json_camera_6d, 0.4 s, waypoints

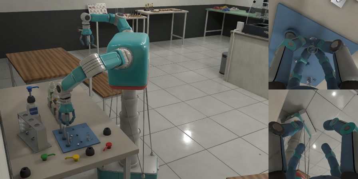R -390 -380 2220, -1 92 39, 96 -10 27, 49, tips 0 -31 123, 31 0 123, 0 31 123, -31 0 123. L -377 186 1512, -2 92 38, -20 -38 90, 12, tips 0 12 123, 14 0 123, 0 -14 124, -12 0 123. Base. Camera 825, 2 -92 -39
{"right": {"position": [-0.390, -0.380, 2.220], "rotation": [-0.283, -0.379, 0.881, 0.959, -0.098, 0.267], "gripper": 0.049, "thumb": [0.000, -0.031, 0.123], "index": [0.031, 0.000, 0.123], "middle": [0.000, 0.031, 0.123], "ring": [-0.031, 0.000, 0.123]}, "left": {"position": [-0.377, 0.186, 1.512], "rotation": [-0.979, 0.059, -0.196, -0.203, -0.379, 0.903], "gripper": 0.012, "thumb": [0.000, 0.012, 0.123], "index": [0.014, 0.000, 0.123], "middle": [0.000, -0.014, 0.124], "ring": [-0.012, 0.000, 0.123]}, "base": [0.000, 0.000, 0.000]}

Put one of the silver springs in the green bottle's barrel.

{"right": {"position": [-0.390, -0.380, 2.220], "rotation": [-0.284, -0.379, 0.881, 0.959, -0.097, 0.267], "gripper": 0.049, "thumb": [0.000, -0.031, 0.123], "index": [0.031, 0.000, 0.123], "middle": [0.000, 0.031, 0.123], "ring": [-0.031, 0.000, 0.123]}, "left": {"position": [-0.393, 0.099, 1.508], "rotation": [-0.979, 0.058, -0.196, -0.203, -0.379, 0.903], "gripper": 0.001, "thumb": [0.000, 0.000, 0.117], "index": [0.000, 0.000, 0.115], "middle": [0.000, 0.004, 0.115], "ring": [0.001, 0.000, 0.115]}, "base": [0.000, 0.000, 0.000]}
